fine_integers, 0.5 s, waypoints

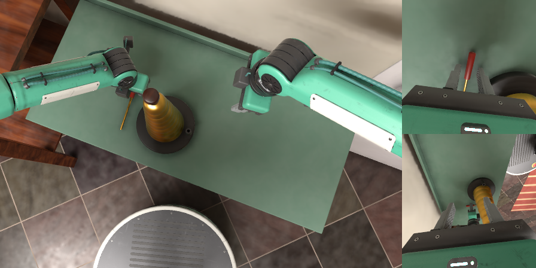R 579 -170 300, 3 25 -97, -99 13 1, 60. L 634 117 20, 0 0 -100, -19 -98 0, 34. Base. Camera 368 -99 1081, 14 1 -99, 9 -100 1
57898,-17009,30009,-19416,22095,2602,6021,63445,11736,2017,-31256,3039,-36,3407,0,0,0

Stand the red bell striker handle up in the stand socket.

57877,-17008,30011,-19415,22092,2605,6021,63439,11732,1209,-31257,3037,-97,7,0,-12,5
